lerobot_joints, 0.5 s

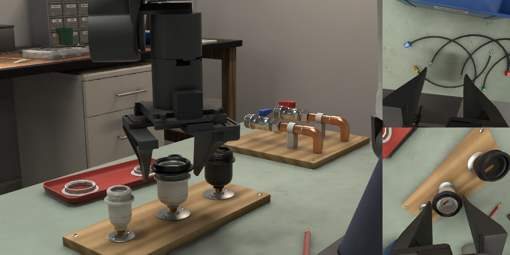R joints 44 5 111 65 90 -105, 306 -125 72, 0 -1 -100, -52 -85 1, 63. L joints 1 27 73 82 89 -3, 399 296 113, -4 -1 -100, 6 100 -1, 75. Camera -159 357 288, 65 -73 -24, -75 -66 -2
{"right_j1.pos": 43.8, "right_j2.pos": 5.0, "right_j3.pos": 110.6, "right_j4.pos": 64.8, "right_j5.pos": 90.5, "right_j6.pos": -104.6, "right_grip.pos": 84, "left_j1.pos": 0.6, "left_j2.pos": 27.0, "left_j3.pos": 73.2, "left_j4.pos": 81.9, "left_j5.pos": 89.3, "left_j6.pos": -2.9, "left_grip.pos": 100}

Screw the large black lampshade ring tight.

{"right_j1.pos": 43.5, "right_j2.pos": 3.6, "right_j3.pos": 112.0, "right_j4.pos": 65.2, "right_j5.pos": 90.5, "right_j6.pos": -112.9, "right_grip.pos": 67, "left_j1.pos": 0.6, "left_j2.pos": 27.0, "left_j3.pos": 73.2, "left_j4.pos": 81.9, "left_j5.pos": 89.3, "left_j6.pos": -2.9, "left_grip.pos": 100}
